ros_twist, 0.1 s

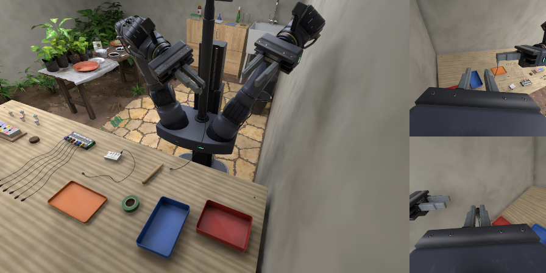R 478 119 1292, 40 87 -29, 77 -49 -41, 10. L 422 243 1314, 77 -47 -44, -46 -88 12, 30. Camera 894 246 1515, -73 -17 -67, -29 96 7

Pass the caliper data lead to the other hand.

right_twist: {linear: {x: 0.004, y: 0.041, z: 0.133}, angular: {x: 0.17, y: -0.49, z: 0.46}}
right_gripper: {position: 0.000}
left_twist: {linear: {x: 0.040, y: -0.023, z: 0.064}, angular: {x: -0.12, y: -0.41, z: -0.18}}
left_gripper: {position: 0.030}
